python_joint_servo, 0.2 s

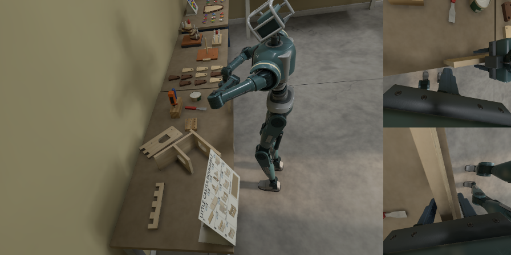R joints 50 28 -76 107 55 -94 -30, 368 -72 91, 0 0 -100, -97 -25 0, 50. L joints 84 44 -108 141 48 -70 103, 317 86 184, 31 -24 -92, -9 -97 22, 0. Torso joints 493. Base. Camera -155 1554 1386, 36 -64 -68, -92 -34 -17
right.servo_j([0.874, 0.481, -1.330, 1.874, 0.959, -1.644, -0.525])
right.gripper.move(0.050)
left.servo_j([1.460, 0.760, -1.887, 2.459, 0.835, -1.220, 1.793])
left.gripper.move(0.000)
torso.move(0.493)
base.move(0.000, 0.000, 0.000)

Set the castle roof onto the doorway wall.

right.servo_j([0.875, 0.484, -1.328, 1.876, 0.961, -1.645, -0.525])
right.gripper.move(0.010)
